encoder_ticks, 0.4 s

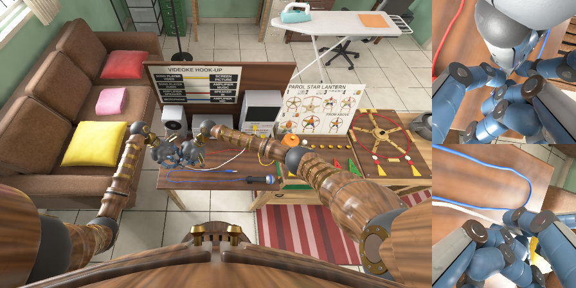R joints 19 40 -90 74 76 -62 -16, 507 177 67, -29 50 -82, 48 82 33, 0, tips 0 22 145, 11 0 180, 0 -24 103, -11 1 180. L joints 82 18 -88 94 45 -99 81, 516 211 77, -15 -43 -89, -31 -83 46, 0, tips 0 -22 146, 9 -1 174, 0 24 103, -9 -1 174. Torso joints 582. Base. Head 0 60. Camera 103 2 1009, 49 0 -87, 0 -100 0
2265,2508,1018,2889,2911,1337,1863,0,0,22,145,11,0,180,0,-24,103,-11,1,180,2975,2258,1046,3122,2565,919,2971,0,0,-22,146,9,-1,174,0,24,103,-9,-1,174,582,0,0,2048,2048,2733

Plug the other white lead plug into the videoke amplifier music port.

2265,2508,1018,2889,2911,1337,1863,0,0,28,136,8,0,178,0,-25,111,-8,-1,178,2975,2258,1046,3122,2565,919,2971,0,0,-28,136,21,0,178,0,26,111,-21,0,178,582,0,0,2048,2050,2733
